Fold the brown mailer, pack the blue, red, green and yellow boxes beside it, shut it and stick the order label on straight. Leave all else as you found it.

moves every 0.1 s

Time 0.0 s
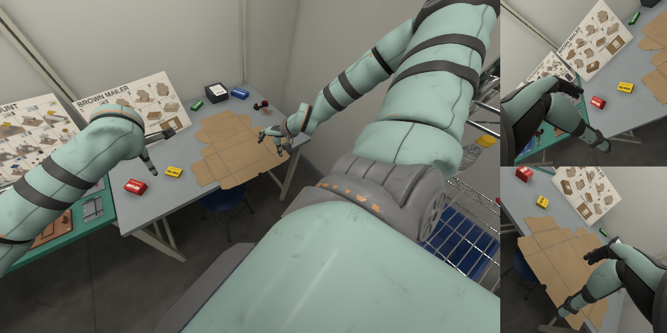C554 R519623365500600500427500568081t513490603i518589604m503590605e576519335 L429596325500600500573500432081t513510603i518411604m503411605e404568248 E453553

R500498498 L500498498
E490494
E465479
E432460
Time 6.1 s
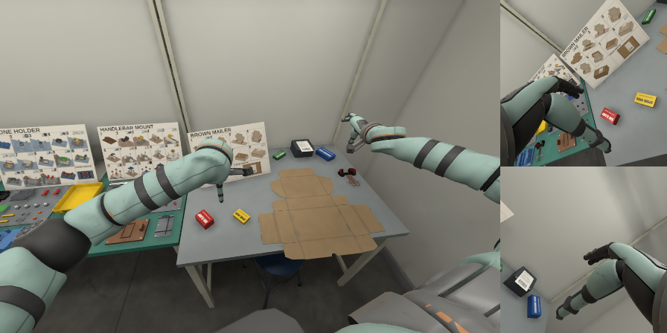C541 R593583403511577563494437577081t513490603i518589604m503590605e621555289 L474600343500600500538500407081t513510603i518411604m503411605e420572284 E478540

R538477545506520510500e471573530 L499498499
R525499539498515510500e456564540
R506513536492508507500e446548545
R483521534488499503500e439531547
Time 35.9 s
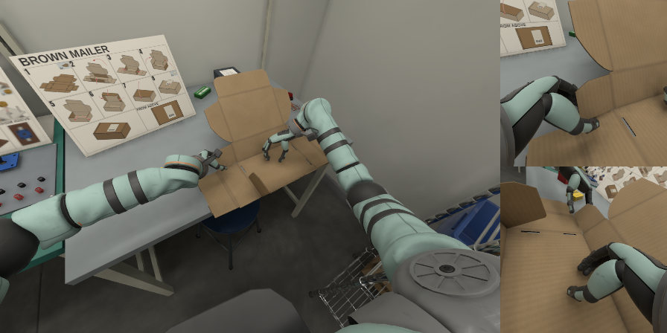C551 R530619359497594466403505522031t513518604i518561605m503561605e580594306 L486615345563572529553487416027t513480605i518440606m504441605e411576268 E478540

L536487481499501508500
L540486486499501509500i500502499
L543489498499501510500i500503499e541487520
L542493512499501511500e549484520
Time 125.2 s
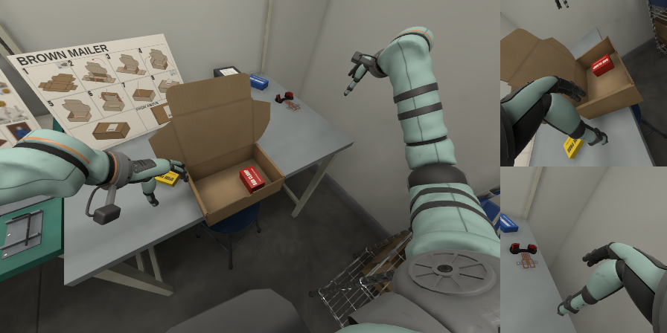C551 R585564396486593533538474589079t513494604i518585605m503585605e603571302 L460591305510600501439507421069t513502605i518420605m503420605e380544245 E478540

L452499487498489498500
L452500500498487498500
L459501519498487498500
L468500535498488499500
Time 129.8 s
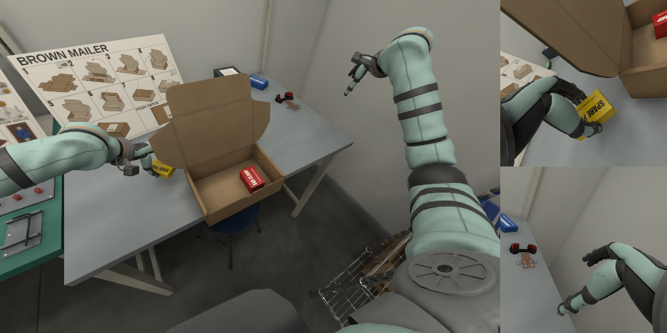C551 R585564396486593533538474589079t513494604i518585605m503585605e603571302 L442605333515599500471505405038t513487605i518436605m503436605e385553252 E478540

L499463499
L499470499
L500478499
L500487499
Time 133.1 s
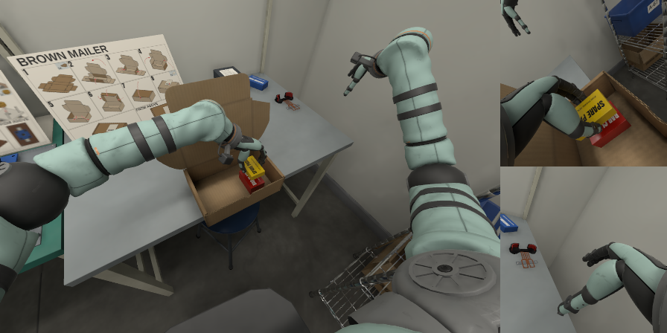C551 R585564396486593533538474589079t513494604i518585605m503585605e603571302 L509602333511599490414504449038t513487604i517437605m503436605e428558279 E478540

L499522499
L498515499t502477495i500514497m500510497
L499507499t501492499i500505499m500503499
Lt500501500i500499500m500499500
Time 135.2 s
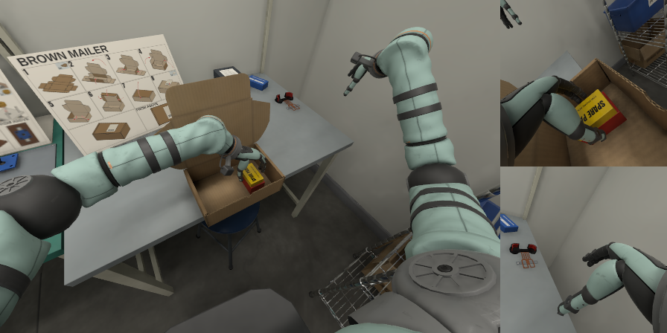C551 R585564396486593533538474589079t513494604i518585605m503585605e603571302 L509610333512599490414505448061t513498604i518424605m503424605e429563278 E478540

L499484498e500489503
L500470498
L503466498502500501500t500494500i500504500m500502500
L508468498504500502500t500498500i500502500
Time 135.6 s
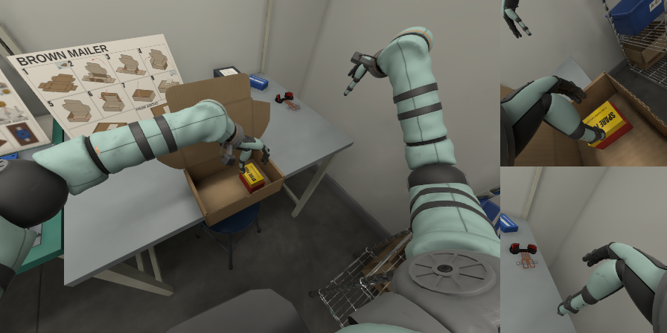C551 R585564395486593533538474589079t513494604i518585605m503585605e603571302 L510598333511599493414505449057t513495605i518426605m503425605e428556279 E478540

L512479497507500503500t500495500i500503500
L516491496508500504500t500485499i500510500m500506499
L517498497508500504500t500496500i500504500m500505500
L517499496509500503500t500496500i500503500m500503500
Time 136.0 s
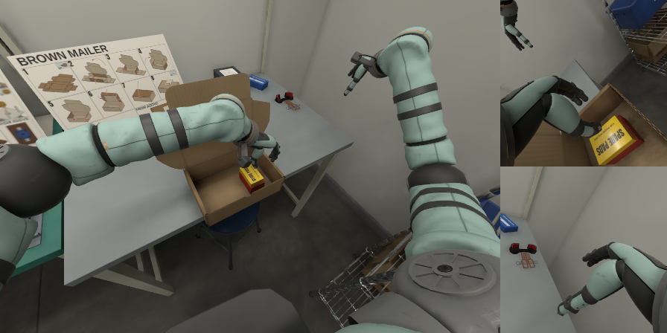C551 R585564396486593533538474589079t513494604i518585605m503585605e603571302 L516595333506600503414506449042t513486604i518433605m503430605e432550280 E478540

L516499496509500504500t501487498i500509499m500506500
L516499496509500504500t500497500i500505500m500504500
L517500496509500504500m500505500
L517500496509500503500t500497500i500503500m500502500
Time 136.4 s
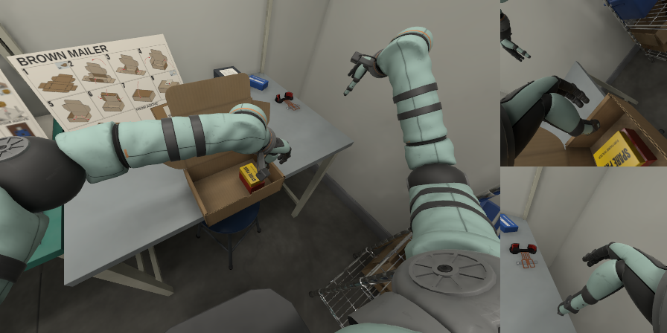C551 R585564395486593533538474589079t513494604i518585605m503585605e603571302 L525595332499598518414508450034t513483604i518437605m503435605e438547281 E478540

L514505497508500503500t501484496i500511498m500505499
L511511497506500503500t500498500i500503500m500504500
L505518498504500501500m500504500
L501524498t500501501i500501500m500501500
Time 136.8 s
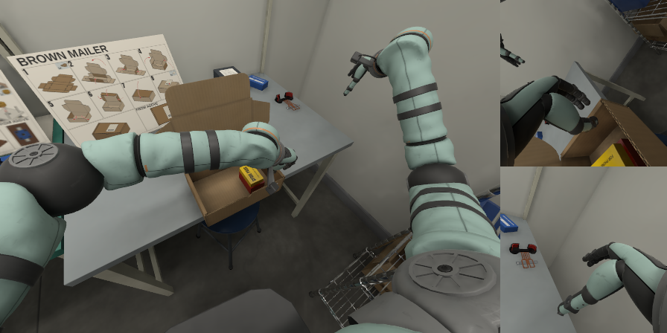C551 R585564396486593533538474589079t513494604i518585605m503585605e603571302 L528601332496597525413509451023t513477604i518442605m503439605e442550282 E478540

L499524498t501487497i500510498m500503499
L499521498t500501500i500499500m500501500e505511499
L500511498t500493498i500505499m500504499e504505499
Lt499508502i500495501m500502501e503503500
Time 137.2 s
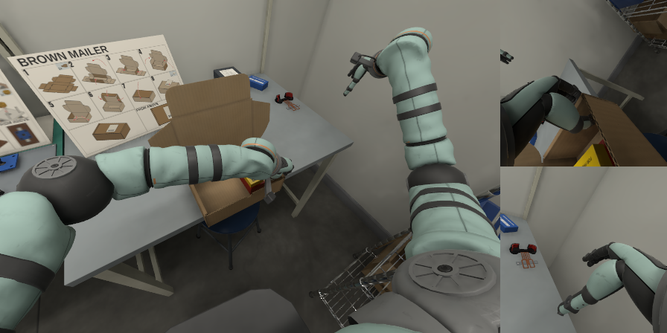C551 R585564396486593533538474589079t513494604i518585605m503585605e603571302 L528610332496597525413509451014t513471603i518447604m503443604e443555281 E478540

L499499498i500497501m500501501
Lt499503502i500499501m500500501
Lt500497500i500504500m500505500
Lt500495500i500505500
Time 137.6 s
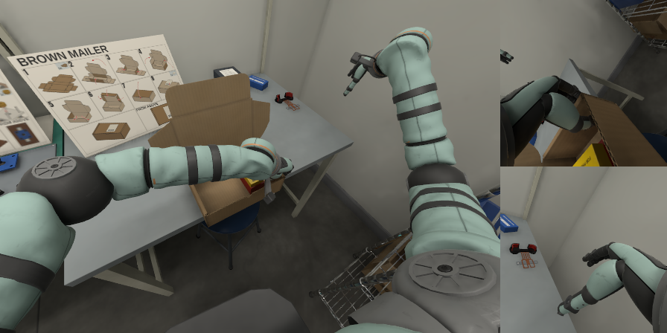C551 R585564396486593533538474589079t513494604i518585605m503585605e603571302 L528610332496597525413509451016t513475604i518447605m503445605e443555281 E478540

Lt500495500i500505500m500505500
Lt500496500i500505500m500505500
Lt500496500i500499500m500505500
Lt500496500i500499500m500500499
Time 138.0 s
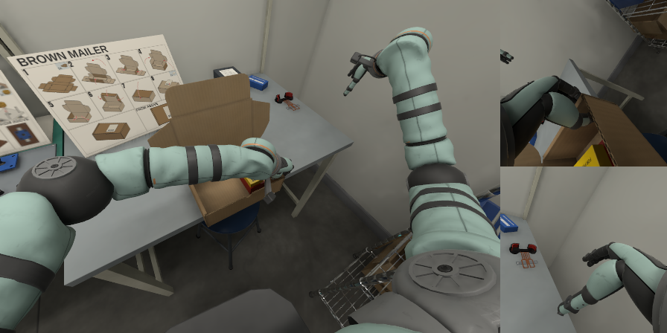C551 R585564396486593533538474589079t513494604i518585605m503585605e603571302 L528610332496597525413509451008t513470605i518449606m503450606e443555281 E478540

hold
Lt501489496i499510497m500506498
Lt502479490i499518493m501511496
Lt504471483i499523489m501514494
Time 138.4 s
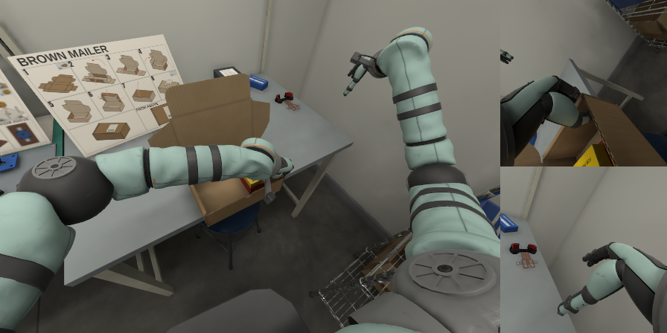C551 R585564396486593533538474589079t513494604i518585605m503585605e603571302 L528610332496597525413509451004t513468604i517451605m503450605e443555281 E478540

Li499521490
Lt504471484
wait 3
L498498499
L491498504500499500500
L483498509500497500500
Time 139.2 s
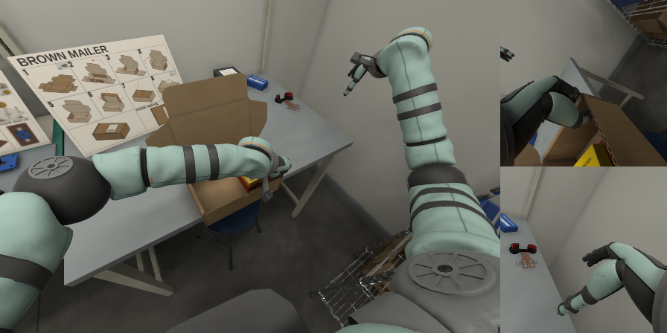C551 R585564396486593533538474589079t513494604i518585605m503585605e603571302 L527610333496597525414509450003t513467604i517451605m504451605e442555281 E478540

L477498512500497500500
L473498514500497501500
L472498515500496500500
L472498515500496500500
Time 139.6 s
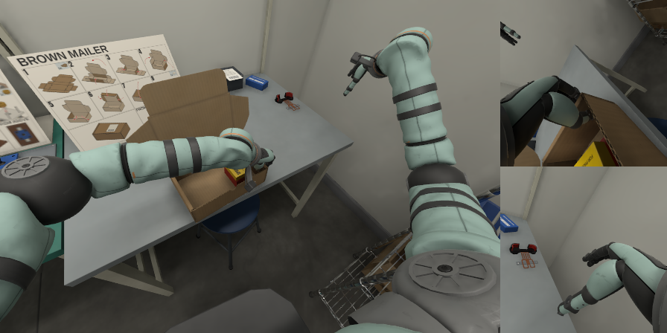C551 R585564396486593533538474589079t513494604i518585605m503585605e603571302 L514610341494597525417509445003t514467604i517451605m504451605e436555280 E478540

L473498515500496500500
L473498515500496500500
L472498515501496500500
L472498515501496500500
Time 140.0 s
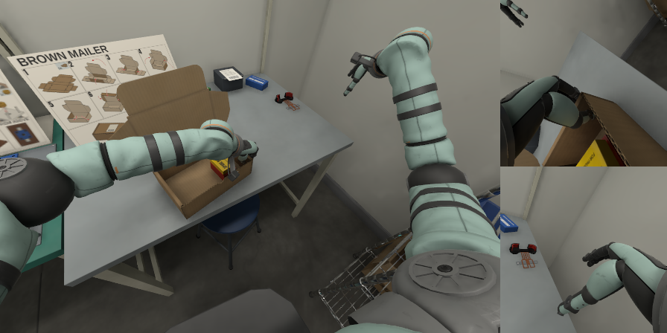C551 R585564396486593533538474589079t513494604i518585605m503585605e603571302 L504610347493597525420509441003t514467604i517451605m504452605e430555279 E478540

L472498516500496500500
L473498515500497500500
L472498515500496501500
L472498515500496500500t501472484m500510495
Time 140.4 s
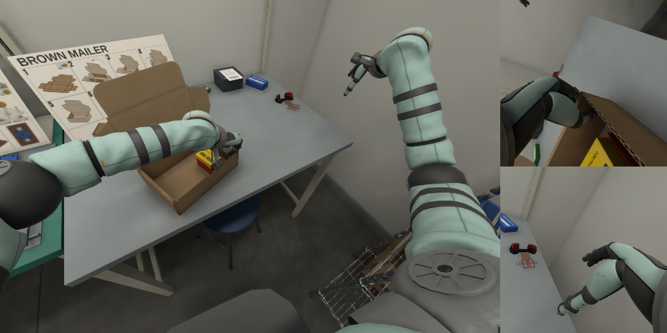C551 R585564396486593533538474589079t513494604i518585605m503585605e603571302 L492610355491597524423509436003t515467604i517451605m504452605e426556279 E478540

L473498514501496500500
L474498514501497500500
L478498512500497500500
L484498508
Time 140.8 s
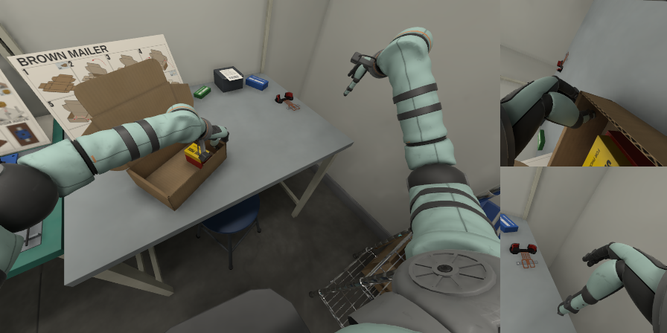C551 R585564396486593533538474589079t513494604i518585605m503585605e603571302 L480610362490597523427509432003t515466603i517450605m503452605e424557278 E478540

L491498503t499473485i499523489
hold
hold
hold
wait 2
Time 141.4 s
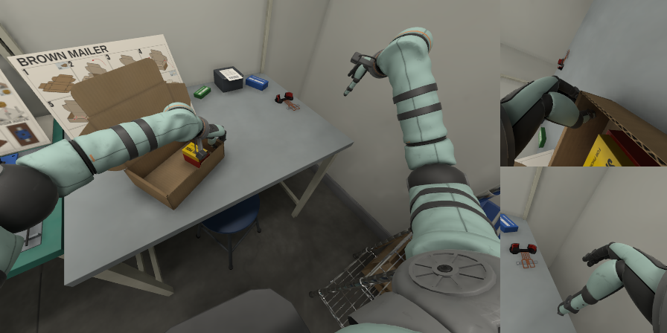C551 R585564396486593533538474589079t513494604i518585605m503585605e603571302 L478610363490597523427509432003t515466603i518450606m503453605e424557278 E478540

L500498497
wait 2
Lt497473485m501509496
hold
Lt498479490i499518492m500507497
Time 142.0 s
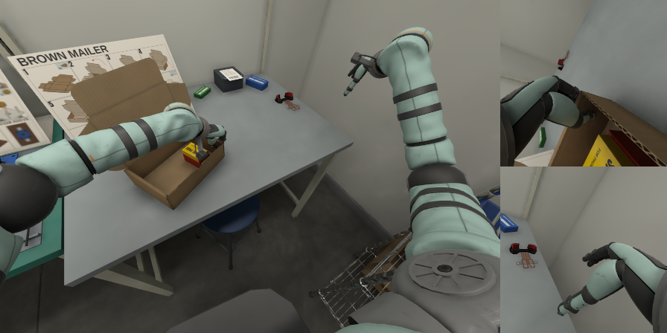C551 R585564396486593533538474589079t513494604i518585605m503585605e603571302 L479610363490597523427509432003t515467603i519450606m504452605e424557278 E478540

Lt499493497i499506498m500502499
Lt499500500i498499500m499499500
L500498497500500500500t498500500i496498500m500498500
L499498498t498501500i499498500m500498500
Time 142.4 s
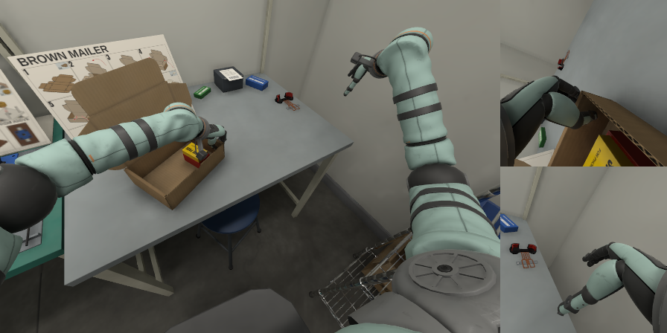C551 R585564396486593533538474589079t513494604i518585605m503585605e603571302 L479610363490597523428509432007t516469604i518448606m504451605e424557278 E478540

Lt499501500i500498500m500497500
Lt499506500i500495500m500494500
Lt497511500i500493500m500492500
Lt497510500i500495499m500493500
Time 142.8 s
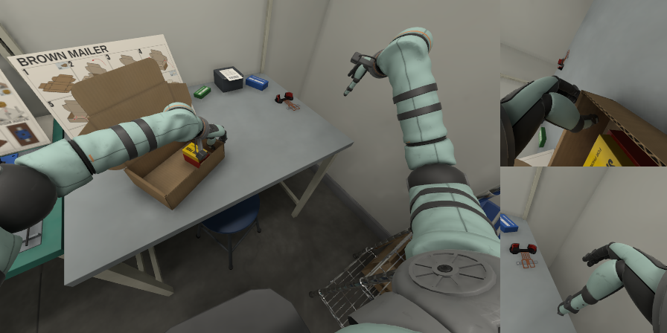C551 R585564396486593533538474589079t513494604i518585605m503585605e603571302 L479610363490597523428509432021t514477604i518442606m504444605e424557278 E478540

Lt498506500
Lt499502500
hold
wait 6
L500496498t500501500i499499500m500499500e502496501
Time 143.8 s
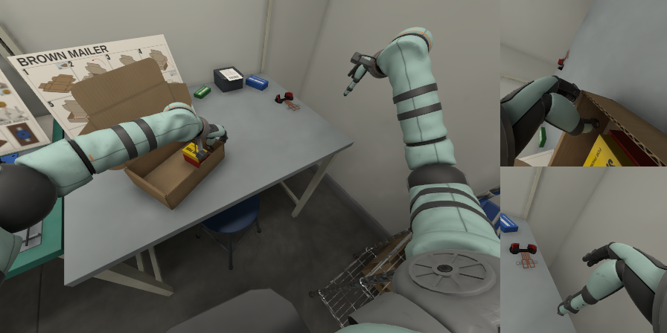C551 R585564396486593533538474589079t513494604i518585605m503585605e603571302 L479610363490597523428509432027t513481604i518441605m504441605e424557278 E478540

L500484498
L499471497t500503500i500497500m500496500
L498466492t500503500
L498469485500501501500t500503500i500497500m500497500
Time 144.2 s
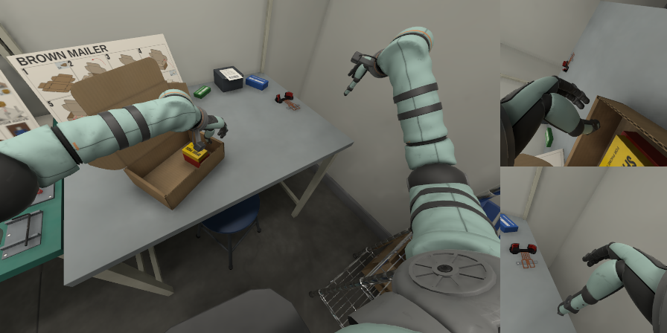C551 R585564395486593533538474589079t513494604i518585605m503585605e603571302 L478600361490597523428509432032t513483604i518438605m504438605e421550277 E478540

R499498498 L496481477499501501500t500504500i500496500m500496500
L495492471498502501500m500497500
L495498469498502501500t500506500i500495500m500495500
L495499469498502502500t500503500i500498500m500498500
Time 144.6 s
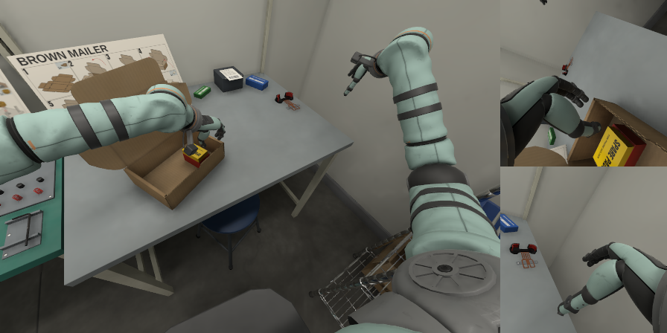C551 R585564395486593533538474589079t513494604i518585605m503585605e603571302 L477595350489597523426507433040t513487604i518434605m504434605e412545274 E478540

L495499469498502502500t500506500i500495500m500495500
L495499468498502501500t500502500i500498500m500498500
L495500468498502501500t500506500i500494500m500494500e485492491
L495500469498502502500t500502500i500498500m500498500e487492491
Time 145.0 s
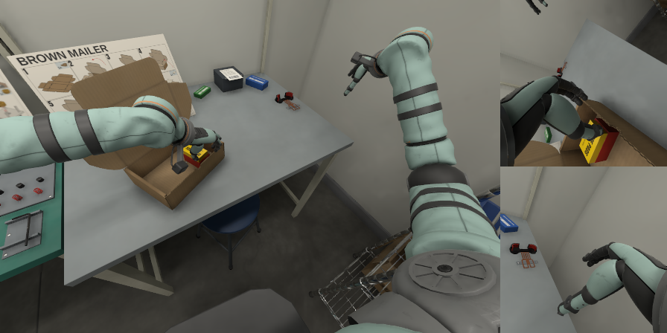C551 R585564395486593533538474589079t513494604i518585605m503585605e603571302 L475595337487597521424504435049t513492604i518430605m504429605e404541269 E478540

L495499469497502502500t500507500i500493500m500494500
L495500469t500502500i500498500m500498500
L496508469498501501500t500506500i500494500m500494500
L495516472498502501500t500505500i500495500m500495500
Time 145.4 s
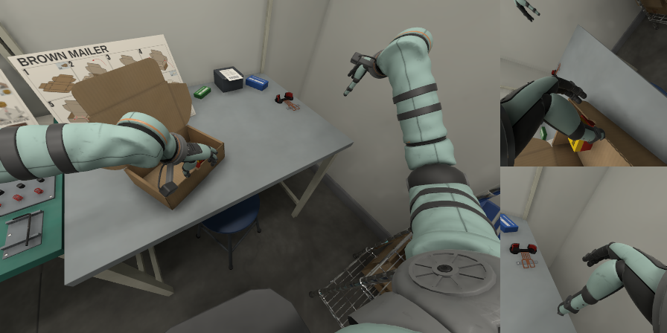C551 R585564396486593533538474589079t513494604i518585605m503585605e603571303 L473597324485597519422501437059t513497604i518424605m503425605e398540265 E478540

L494527483
L492533495
L488522505
L483507511
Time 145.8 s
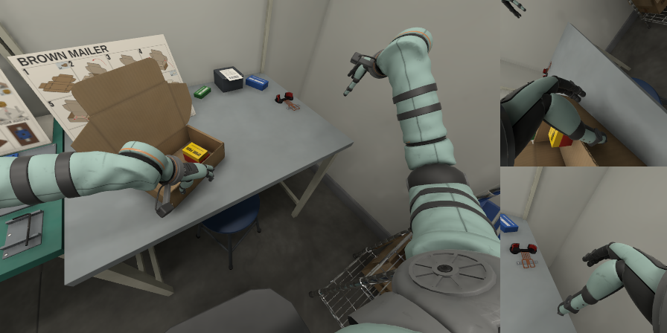C551 R585564396486593533538474589079t513494604i518585605m503585605e603571303 L470608321485597518421500438068t513501604i518420605m503421605e395548263 E478540

L480500512500500501500
L480499511
L482498510
L483498510
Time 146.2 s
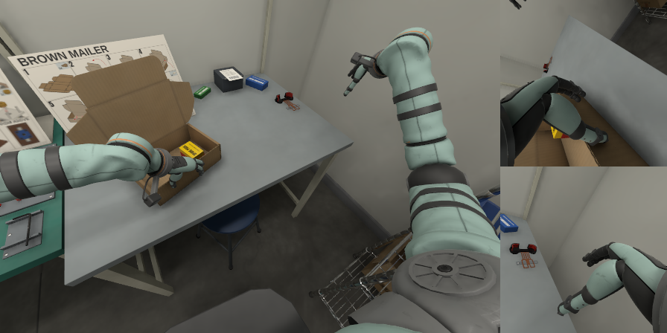C551 R585564396486593533538474589079t513494604i518585605m503585605e603571303 L461609327484597518422499438068t515501604i518420605m503421605e393547261 E478540

L489499506t497501500
hold
Lt497500500
Lt497500500
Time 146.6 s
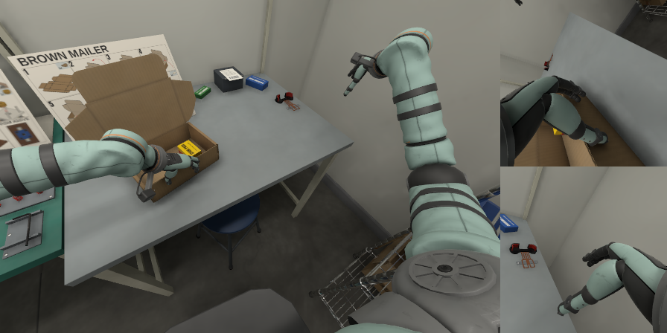C551 R585564396486593533538474589079t513494604i518585605m503585605e603571302 L458609329484597518422499438068t513502605i518420605m503421605e392547260 E478540

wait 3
L500499499
hold
Lt498499500
hold
hold
L506492492500497498500t499499500i500501500
L511484486501494497500t500498500
